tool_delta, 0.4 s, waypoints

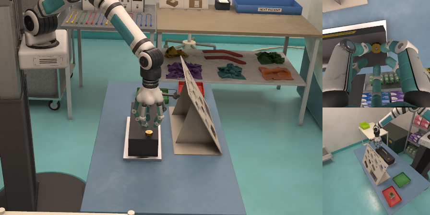R -12 826 1513, 0 100 0, -87 0 -49, 40, tips 0 -29 146, 26 -10 146, 18 21 146, -15 23 146, -27 -8 146. Base. Camera 1802, 2 45 89, 100 -4 0

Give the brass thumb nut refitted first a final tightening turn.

R450518427500500500499t500501500i501500500m499501500r499500500l500499500 B500500500
